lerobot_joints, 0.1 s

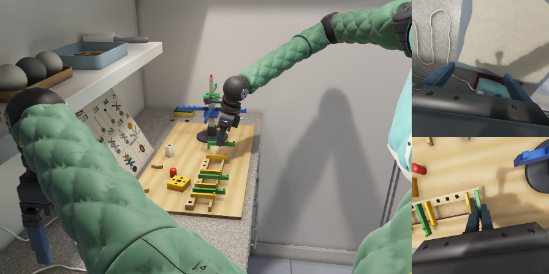R joints 59 78 -83 122 -122 63 53, 619 -452 82, 27 0 -96, -4 -100 -1, 7. L joints 70 50 -68 99 78 -98 46, 808 302 244, 0 0 -100, 0 100 0, 110. Torso joints 873. Base. Camera 488 787 642, 13 -91 -40, -99 -14 -2
{"right_j1.pos": 58.7, "right_j2.pos": 78.5, "right_j3.pos": -83.0, "right_j4.pos": 121.9, "right_j5.pos": -121.6, "right_j6.pos": 62.7, "right_j7.pos": 52.9, "right_grip.pos": 6, "left_j1.pos": 69.6, "left_j2.pos": 49.9, "left_j3.pos": -67.7, "left_j4.pos": 99.2, "left_j5.pos": 77.8, "left_j6.pos": -98.0, "left_j7.pos": 45.8, "left_grip.pos": 100, "t1.pos": 873.1, "forward.pos": 0.0, "left.pos": 0.0, "turn_left.pos": 0.0}

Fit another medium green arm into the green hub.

{"right_j1.pos": 60.3, "right_j2.pos": 81.4, "right_j3.pos": -80.9, "right_j4.pos": 123.2, "right_j5.pos": -117.6, "right_j6.pos": 64.3, "right_j7.pos": 49.9, "right_grip.pos": 0, "left_j1.pos": 69.6, "left_j2.pos": 49.9, "left_j3.pos": -67.7, "left_j4.pos": 99.2, "left_j5.pos": 77.8, "left_j6.pos": -98.0, "left_j7.pos": 45.9, "left_grip.pos": 100, "t1.pos": 873.1, "forward.pos": 0.0, "left.pos": 0.0, "turn_left.pos": 0.0}
